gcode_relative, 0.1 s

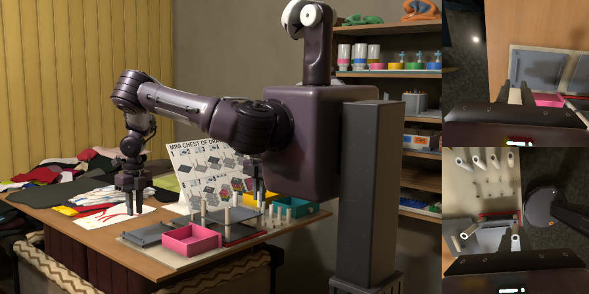R 355 -133 136, 0 0 -100, -100 0 0, 15. L 566 216 117, 0 0 -100, 0 -100 0, 22. Base. Camera -620 990 554, 71 -69 -17, -70 -72 0

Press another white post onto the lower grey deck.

T1 G91 G1 X0.1 Y-0.5 Z-3.8 A0.0 B0.0 C0.0 S0.1
